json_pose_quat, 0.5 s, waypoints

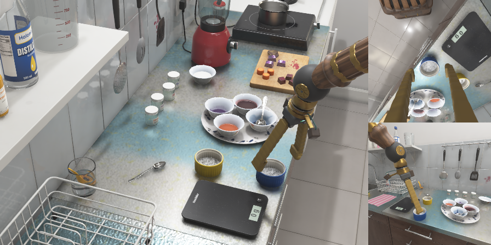R 622 147 957, 27 1 -96, 0 100 0, 112. Camera -357 951 1951, 73 -37 -58, -44 -90 2
{"arm": {"position": [0.622, 0.147, 0.957], "rotation": [0.137, -0.001, 0.991, 0.002], "gripper": 0.112}}

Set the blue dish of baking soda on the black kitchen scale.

{"arm": {"position": [0.641, 0.148, 0.890], "rotation": [0.136, -0.001, 0.991, 0.002]}}
